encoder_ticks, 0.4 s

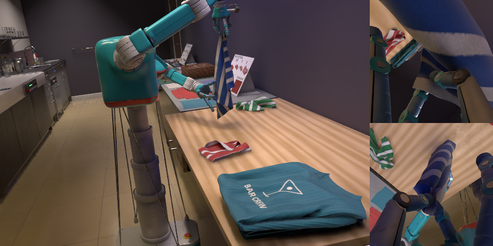R joints 116 22 -69 59 111 -97 -120, 466 44 1290, 6 15 -99, -99 -11 -8, 0, tips 0 -6 121, 75 0 122, 0 4 120, -76 0 121. L joints 28 52 -62 120 -9 -10 -32, 399 66 977, 49 -85 -21, 86 50 -1, 0, tips 0 6 120, 80 0 120, 0 -2 118, -81 0 120. Torso joints 531. Base. Camera 176 -1625 1357, 3 96 -29, 99 -7 -11
3368,2294,1258,2720,3313,949,682,0,0,-6,121,75,0,122,0,4,120,-76,0,121,2365,2644,1341,3415,1945,1938,1688,0,0,6,120,80,0,120,0,-2,118,-81,0,120,531,0,0,2048

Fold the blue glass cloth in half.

3353,2351,1249,2805,3333,976,734,0,0,17,101,75,0,122,0,-27,89,-76,0,121,2508,2775,1229,3448,2022,1980,1712,0,0,-15,103,85,0,117,0,25,91,-84,0,118,530,0,0,2048
